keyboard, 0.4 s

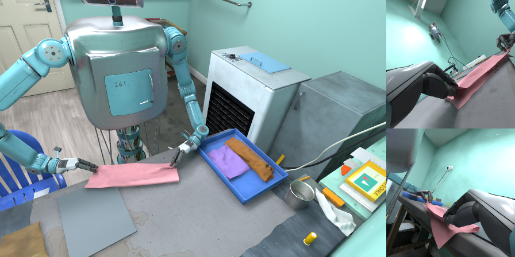R -363 786 629, 80 57 22, 60 -72 -35, 0, tips 13 44 124, 21 50 125, 3 47 125. L -18 784 675, -46 68 -57, 22 71 67, 0, tips 16 -42 125, 23 -51 126, 3 -43 123. Base. Camera 814, 6 64 77, 100 -9 0

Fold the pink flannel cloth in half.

R> s1 z25 thumb -2 -41 11 index 2 38 8 middle -1 27 4 L> z23 thumb -3 41 10 index 3 -34 7 middle -2 -25 5
